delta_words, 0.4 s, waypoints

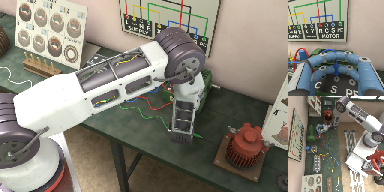R 170 838 781, 23 0 97, 97 1 -23, 0, tips 18 -6 129, 18 4 130, -18 10 129, -18 -10 129. Base. Camera 965, -2 76 65, 100 2 0

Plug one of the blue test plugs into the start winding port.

R down 18 tipaway 0t500515488i500475479m500476483r500524482 B500500500
